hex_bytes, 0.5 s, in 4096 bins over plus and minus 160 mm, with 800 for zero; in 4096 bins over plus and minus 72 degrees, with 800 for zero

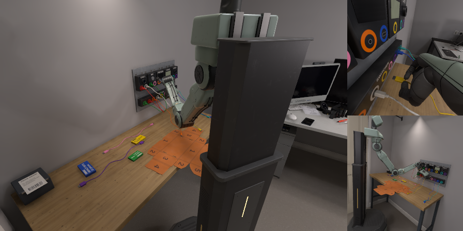R -49 516 1345, -34 89 30, 66 0 75, 1, tips 23 42 129, 24 69 131, 8 54 76, -14 52 67. Base. Camera 689, 0 45 89, 100 0 0

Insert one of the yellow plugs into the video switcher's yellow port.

8E47DC8887F781B80CFFF800800800800800800800800800800800800800800800
